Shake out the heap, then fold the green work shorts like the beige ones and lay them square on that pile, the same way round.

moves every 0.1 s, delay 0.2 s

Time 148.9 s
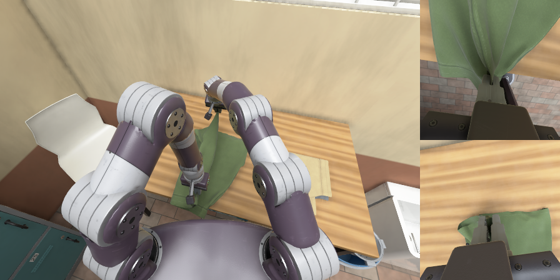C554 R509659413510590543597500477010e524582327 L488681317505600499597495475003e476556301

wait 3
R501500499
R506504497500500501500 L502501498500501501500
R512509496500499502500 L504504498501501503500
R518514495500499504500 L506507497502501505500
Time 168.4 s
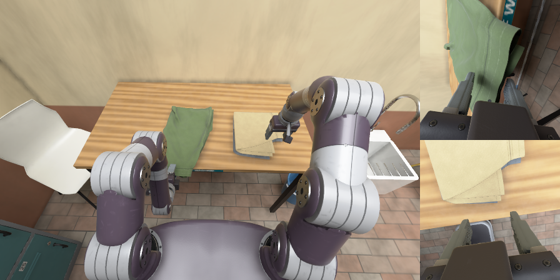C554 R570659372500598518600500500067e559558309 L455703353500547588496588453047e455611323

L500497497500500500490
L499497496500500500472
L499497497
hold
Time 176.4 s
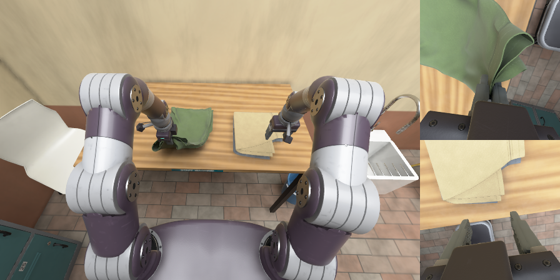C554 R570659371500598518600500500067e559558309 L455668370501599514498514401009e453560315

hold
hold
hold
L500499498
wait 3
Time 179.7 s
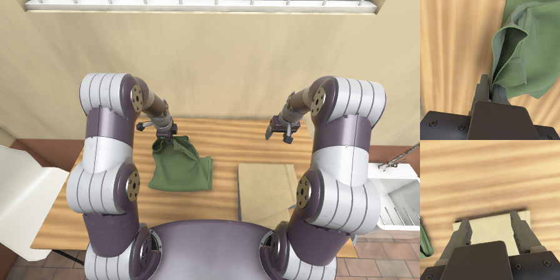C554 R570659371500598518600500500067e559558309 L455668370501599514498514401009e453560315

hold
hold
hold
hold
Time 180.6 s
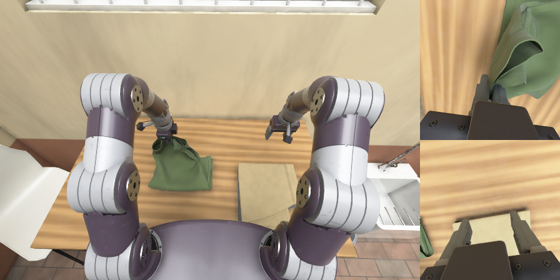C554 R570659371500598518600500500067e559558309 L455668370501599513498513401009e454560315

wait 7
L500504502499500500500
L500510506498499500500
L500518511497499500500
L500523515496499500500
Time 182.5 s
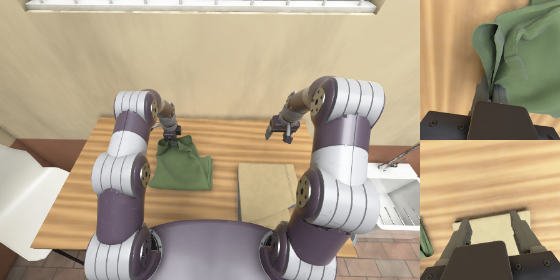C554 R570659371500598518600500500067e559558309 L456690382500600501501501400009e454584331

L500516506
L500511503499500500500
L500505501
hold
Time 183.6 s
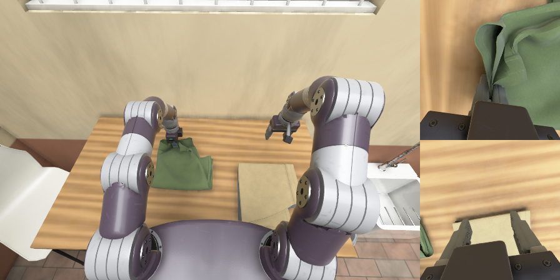C554 R570659371500598518600500500067e559558309 L455697385500600498502498400009e454593335

hold
hold
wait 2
L500500498501500500500
L499501497502500500516
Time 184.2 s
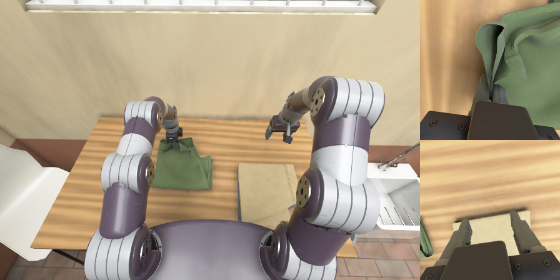C554 R570659371500598518600500500067e559558309 L456697385500600498502498400009e454594335

L499500501503500500500
L500499507504500500521
L500498513506500500500
L500497516507500500500
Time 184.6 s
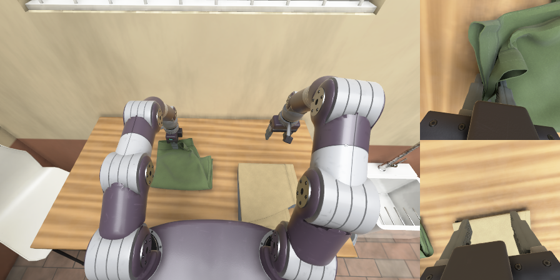C554 R570659371500598518600500500067e559558309 L455698387500600502502502400038e454593334

L500495518508500500500
L500493519508500500500
L498485516508499500500
L497477512508499500505
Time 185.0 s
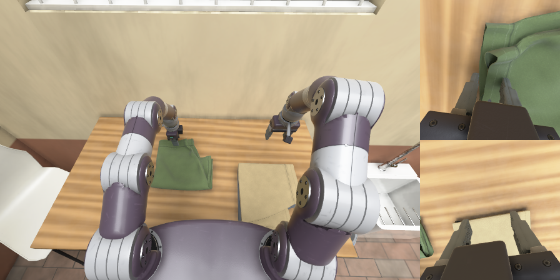C554 R570659371500598518600500500067e559558309 L456696394500599513502513401038e454593335

L495470507507499500500
L493466502505499500511
L487464491502497500500
L481463481499496500509
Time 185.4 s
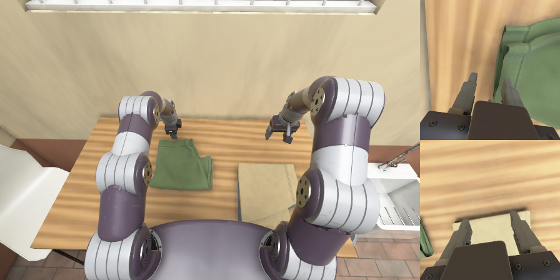C554 R570659371500598518600500500067e559558309 L453683398500597523504523403053e453584331

L477462475497495500500
L476462474496495500504
L481470479496496500500
L487479484496497500500
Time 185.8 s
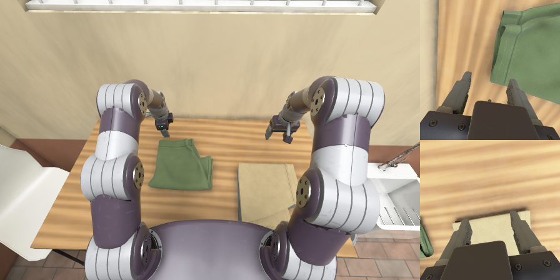C554 R570659371500598518600500500067e559558309 L445669389498598521510521403066e448570323

L493489491
hold
hold
hold
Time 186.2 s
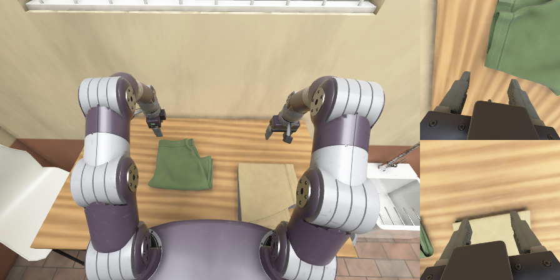C554 R570659371500598518600500500067e559558309 L441664386498598517513518402066e447565320

R493501495501497499503 L500501494501500500503
R485503491501493498509 L499502488502501500510
R475505486501488497500 L499504481502502500500
R467507483502485496504 L499505477503502500504
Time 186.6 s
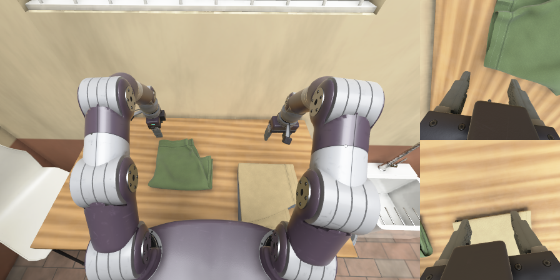C554 R566660369500598519600498507076e557557308 L441665382498598519512519403076e447564319

R464509481502483496500 L499507476503502501500
R463509481502482497500 L499507475503502501500
R464509482502482498500 L499506476503502501500
R465509482502482499500 L499506476503502501500
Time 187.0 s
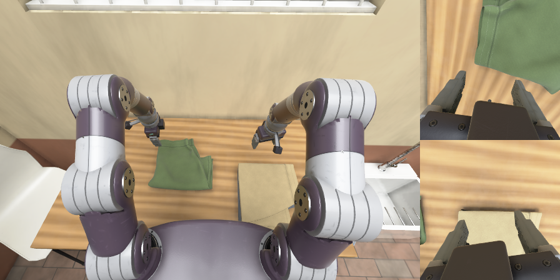C554 R553664363501598521596493528080e550555305 L441668374498597523509523403080e447560315

R466508482502482499500 L499506476502502501500
R466508482502482499500 L499506477502502501500
R466508483502482499500 L499506477502502501500
R467508483502482499500 L500506477502501501500
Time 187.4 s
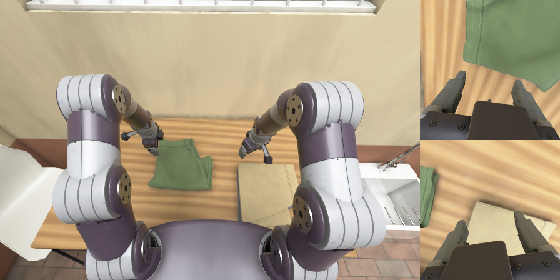C554 R537668355497597525583488554080e544555302 L441671363497596527505528404080e447557311

R467508483502482499500 L499506478503501501500
R467508483502482499500 L499506478503501501500
R467508484503482499500 L500506478502502501500e498497498
R468508484503482499500 L499505479502502501500
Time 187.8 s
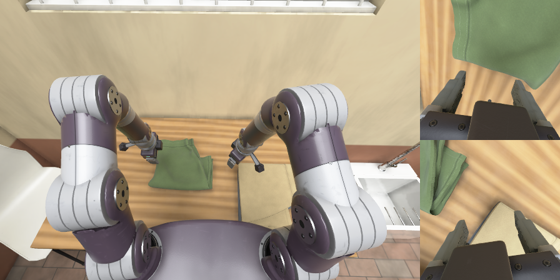C554 R525671349494596526568485571080e537555301 L440674356496595531504531405080e446556308

R468508484502482499500 L499506479502501501500
R466508483502483499500 L499506478503501501500
R466507483503483500500 L500505478503501501500
R466507483503482500500 L500505478502501501500
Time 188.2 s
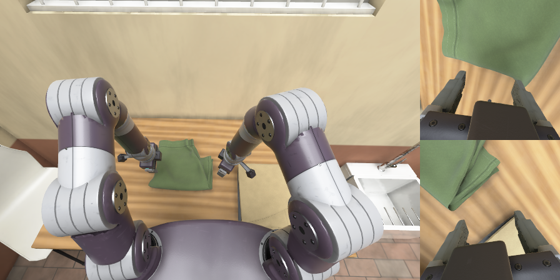C554 R512676343489596527547481586080e530558300 L440677347495594535501535406080e446557306

R466508482503482499500 L500506479502501502500
R466509482503482499500 L499506479502501502500
R468508483503483499500 L499505479502501501500
R469507484503484499500 L500505480503501501500
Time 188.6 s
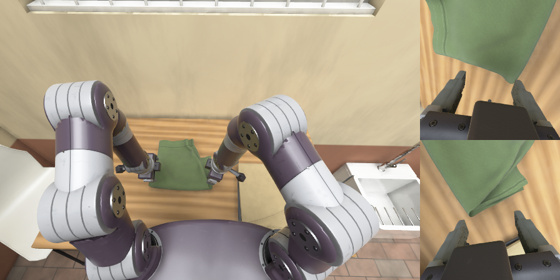C554 R499679336483595528524477594080e523561298 L440680339494592538499538407080e445558306

R477506488505489496500 L500506486503501500500
R487506493507495493500 L501505491503500498500
R494505497509498491500 L501506494503500497500
R497505498511500489500 L501506495504501496500
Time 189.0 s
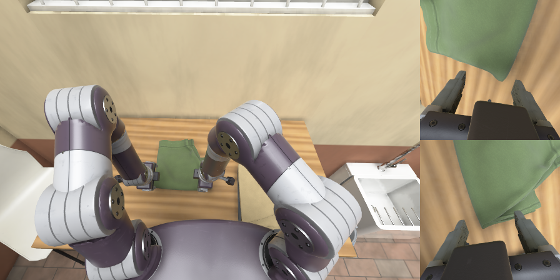C554 R490682331484594532507469595080e512562298 L440682333495591542498542409080e443561306

R500505497511501489500 L502505495504501496500
R501504497509501491500 L502503496503500496500
R501502498506500494500 L502502497502500498500
hold
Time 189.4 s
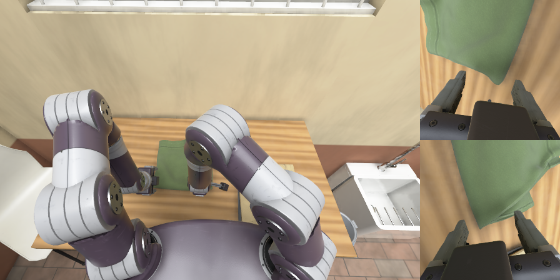C554 R489685331499589546501454589080e501565296 L440685331500589547500547411080e439564307

hold
hold
hold
hold
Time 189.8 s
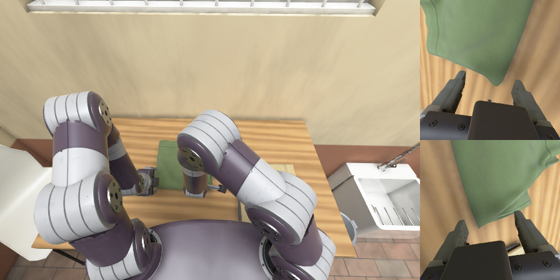C554 R489685331500588547500453588080e500566295 L440685331500588547500547412080e438565308

hold
R502500500
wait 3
R501504500 L501504499
R501510500 L501510500
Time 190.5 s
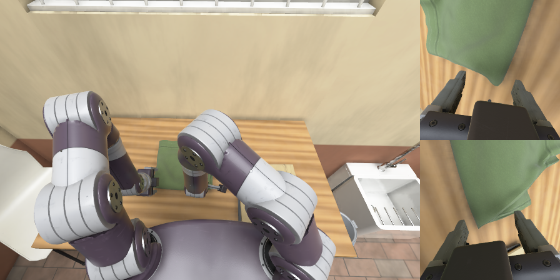C554 R489685331500588547500453588080e500566295 L440685331500588547500547412080e438565308

R501517502 L501517502
R501521503501501500500 L501522502
R502519503e495513504 L501519502e496522516
R501513501e498513504 L501513500
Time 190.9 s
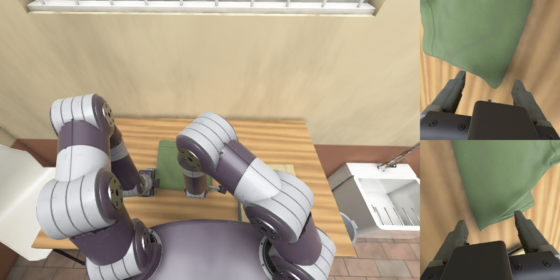C554 R489692332501588547501453588080e497573298 L440692332500588547500547412080e437572312

R501506500e499507502 L501506499
Re500502502 L501501499
hold
hold
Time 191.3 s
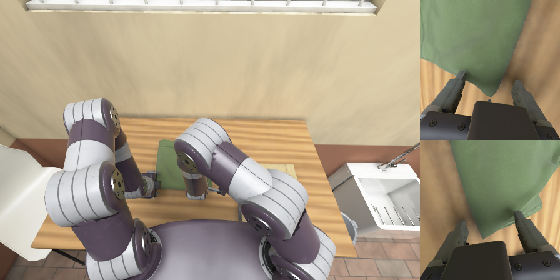C554 R489695332501588547501453588080e496575299 L440695332500588547500547412080e437576315

hold
hold
L502499499
hold
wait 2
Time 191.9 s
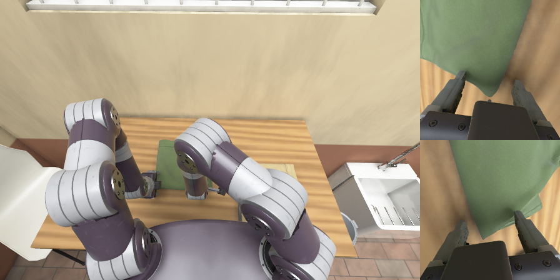C554 R489695332501588547501453588080e496575299 L440695332500588547500547412080e437576315

R501500499
R500501499 L501500500
R500502500 L501502500
R501502500
R501502500 L501502499
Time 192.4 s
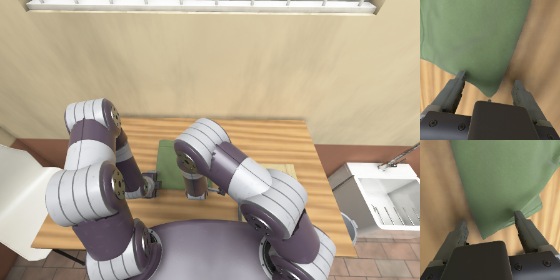C554 R489695332501588547501453588080e496576299 L441695332500588547500547412080e437576316

R501502499 L501502499
R501502499499499500500 L501502499
R501502499 L501501499
R501502499 L501501500
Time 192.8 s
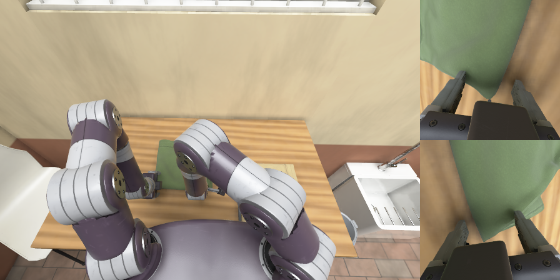C554 R489696333501588547501453588080e496577300 L441697332500588547500547412080e437578316

R501502499 L501502500
hold
hold
R501500499
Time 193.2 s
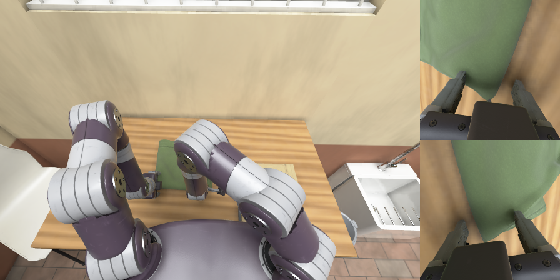C554 R489698333500589546500454589080e496578300 L441698333500588547500547412080e437579317

hold
hold
R500499500500500500496 L500500499500500500497
R500500500 L501500500
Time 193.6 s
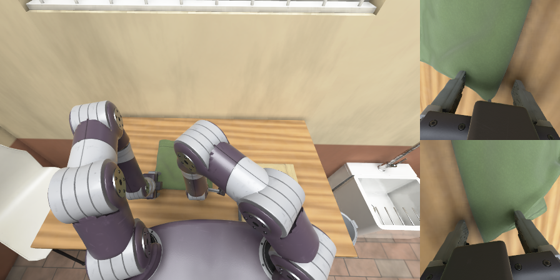C554 R489698333500589546500454589080e496578300 L441698333500588547500547412080e437579317

R501500500501500500493 L501501501500500500492
R501501501 L501501501
R501501502500500501492 L500501501500500501492
R501502502 L500501502
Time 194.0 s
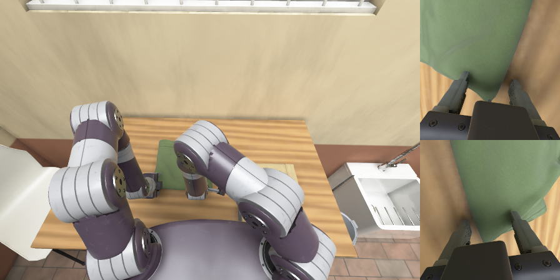C554 R489698334500588547500453588061e495579300 L440699333500588547500547412060e437579317

R501501502501500500491 L501501502500500500491
R502502501 L501501502
R501501502500500500490 L501502502501500500490
R501502502500501500490 L501502502
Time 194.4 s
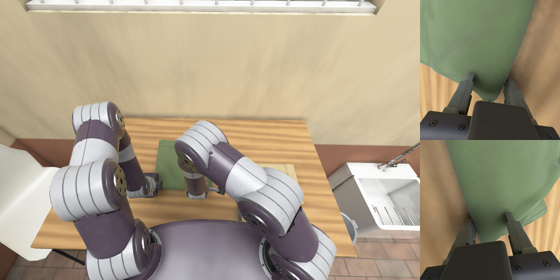C554 R489699334500588547500453588042e496580301 L440699335500588547500547412042e437580318

R501501502500500500490 L501501502500500500490
R501501501500500500490 L501500501500500500490
L501500500
hold
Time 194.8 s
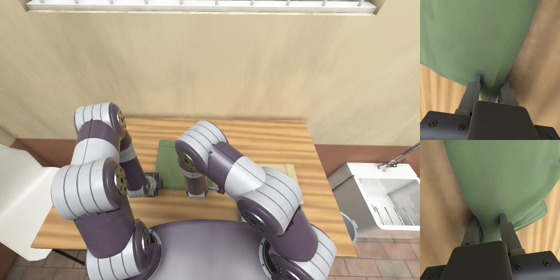C554 R489700336500588547500453588032e496581302 L440700335500588547500547412032e437581318

hold
hold
R501500500500500501497 L501499500500500500497
R501500501500500501504 L501500501500500500494
R501501501 L501500502
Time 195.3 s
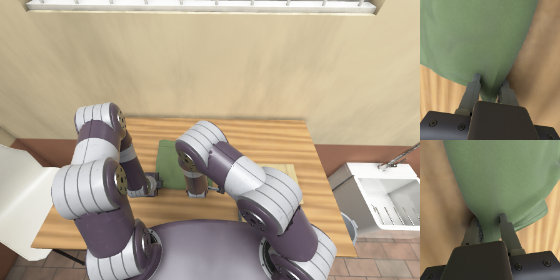C554 R489700336500588547501453588029e496581302 L440700336500588547500547412029e437581319

R501501501501500500490 L500500502500501501490
R501501501501500500490 L500500502500501501490
R501500501500500500495 L501500501500500500495
hold
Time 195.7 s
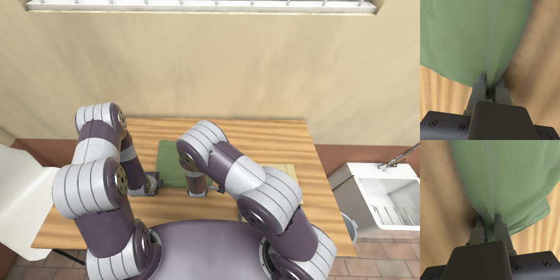C554 R489701336500588547501453588017e496582303 L440701337500588547499547412017e437582319

hold
hold
R500500500500500500493 L501499499500500500493
R501500500500500500493 L501499499500500500493
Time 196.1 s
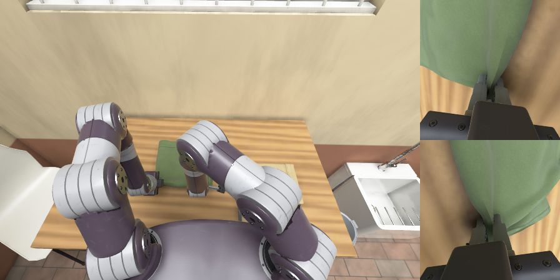C554 R489701337500588547501453588014e496581303 L440701337500588547499547412015e437582319

R501500499500500500494 L501500499500500500495
R501500499500500500494 L500501499500500500495
R501501500500500500495 L500501499499500500495
hold
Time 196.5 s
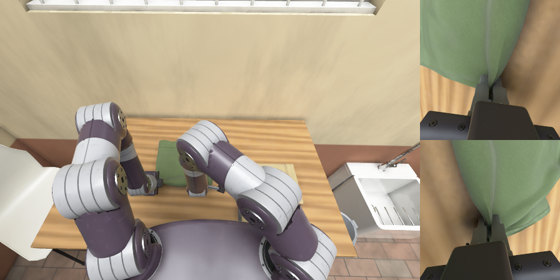C554 R489701337500588547501453588011e496581303 L440701337500588547499547412010e437582319

hold
L501501499
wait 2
R501497500 L501497500
R501492501499500500500 L501493501499500500500
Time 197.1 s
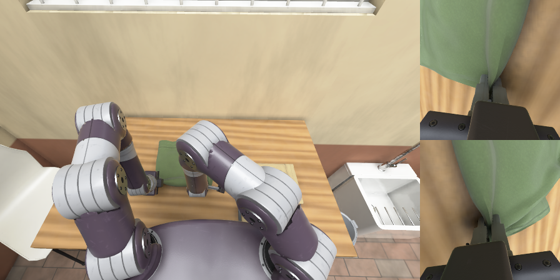C554 R489701337500588547501453588011e496581303 L440701337500588547499547412009e437581319

R501486502497500500500 L501487502498500500500
R501481503497500500500 L501481502497500500500
R501478503497500500500 L501478503497499501500
R501478503497500500500 L501478503497499501500
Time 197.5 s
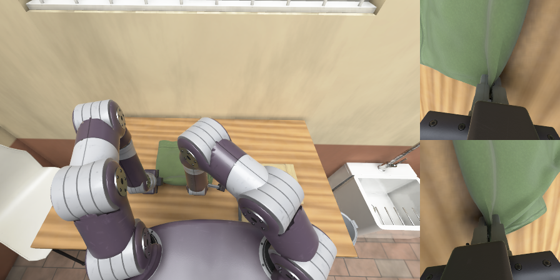C554 R489697338500589545500455589009e499576303 L440697338501589545499545411008e439575316

R501478504497500500500 L500478504497500500500
R500479504497500500500 L500478504497500500500
R500479504497500500500 L500478504497500500500
R501479503497500500500 L501479504497500500500
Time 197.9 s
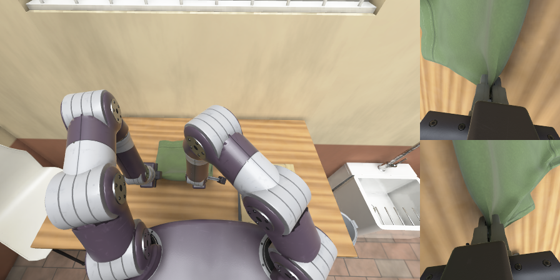C554 R489688339500591541500459591009e503567302 L440688339500591541499541409008e441565311

R501483502 L501483503
R501489501499500500500 L501488502498500500500
R501494501 L501493500
hold
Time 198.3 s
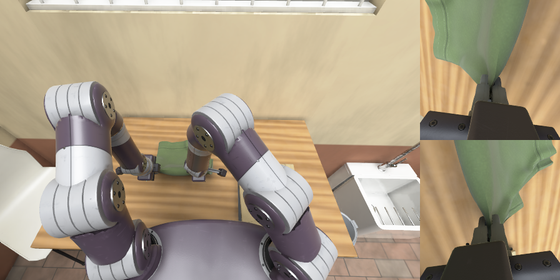C554 R489680341500593538500462593009e506561301 L440680341500593538499538407008e443558307

hold
hold
hold
hold
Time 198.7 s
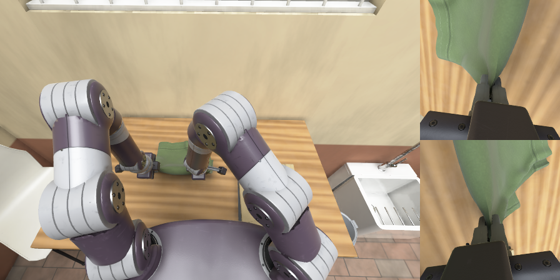C554 R489679341500593538500462593009e506561301 L440680341500593537499537407008e443558307

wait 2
R501498499 L501498499
R501492499e501493501 L501492499e500493501
R501485499e500485501 L501484499e500485502
R501478499e500479501 L501477499e500479501
R501473498e502475499 L501473498e501475498
R501471499e503473498 L501471499e501474496
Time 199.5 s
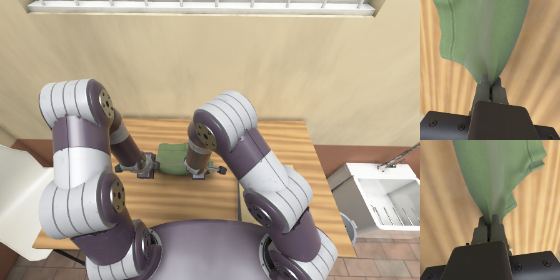C554 R489679341500593537500463593009e506561301 L441679341500593537499537407008e443558307

R501473499e502475499 L501473499e500475498
R501477499e500477501 L501476499e500478500
R501477499e500478501 L500477499e500478501
R501477499e500477501 L500477500e500478501
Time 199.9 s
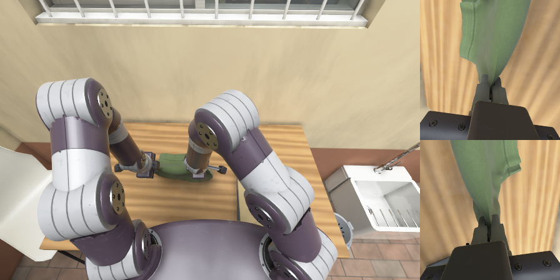C554 R489678341500593537500463593009e507560301 L441678341500593537500537407008e443557306

R501475499e501476500 L501475499e500477500
R501476499e500477501 L501476499e500477500
R501479499e499479502 L501478499e500480502
R501485499e498484503 L501484499e499484505
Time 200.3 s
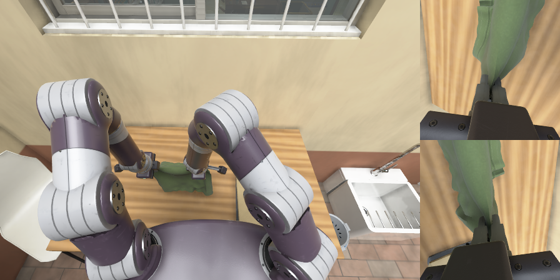C554 R489678341500593537500463593009e507559301 L441678341500593537500537407008e443555306

R501492499e498492503 L501491499e499492504
hold
hold
hold
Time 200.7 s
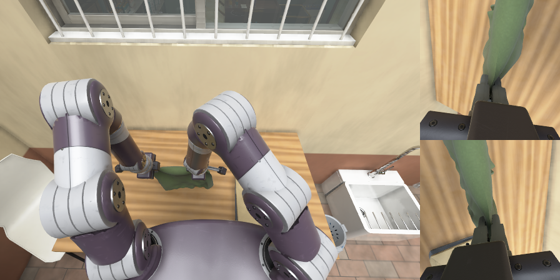C554 R489680341500593537500463593009e506561302 L441680341500593537499537407008e443558307

hold
hold
hold
hold
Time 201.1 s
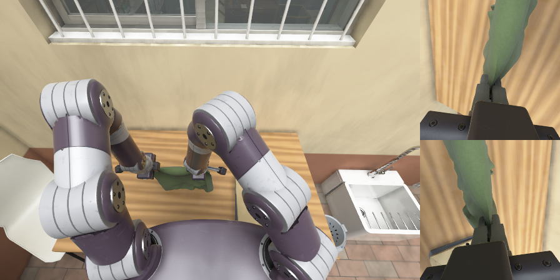C554 R489679341500593537500463593009e506561302 L441680341500593537499537407008e443558307

hold
hold
hold
hold
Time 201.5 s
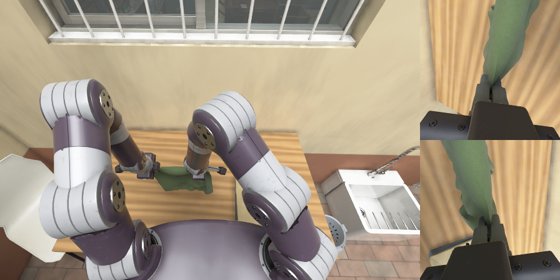C554 R489680341500593537500463593009e506561301 L441680341500593537499537407008e443558307

hold
hold
hold
hold
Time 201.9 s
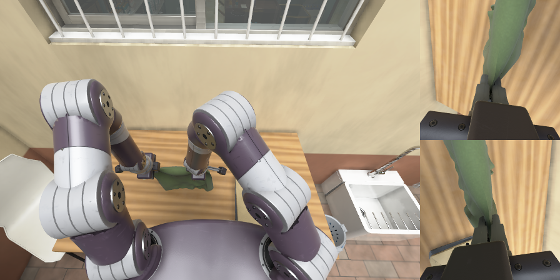C554 R489679341500593537500463593009e506561301 L441680341500593537499537407008e443558307

hold
hold
hold
hold
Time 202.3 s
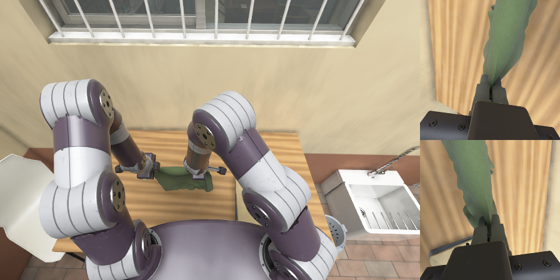C554 R489679341500593537500463593009e506561301 L441680341500593537499537407008e443558307

R501497500500500503500 L501497500
R501495502501499507500 L501494502500500501500
R502492503502498510500 L501491504500499503500
R502490504502498513500 L501489505501499503500
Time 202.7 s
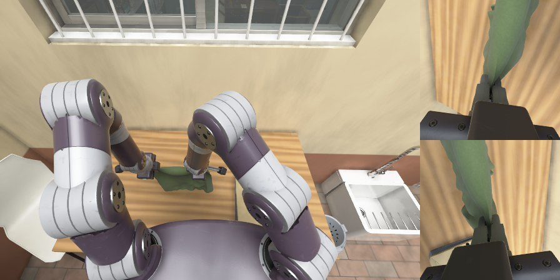C554 R489679342497593538501462593009e508561302 L441679341500593537499537407008e443557306

R503488504501498514500 L502488505500499503500
R503487503500498513500 L502487505499500503500
R504481502497499507500e528497481 L502481505497501502500e504495495
R505474500493501501500 L503474505495502501500e505483485
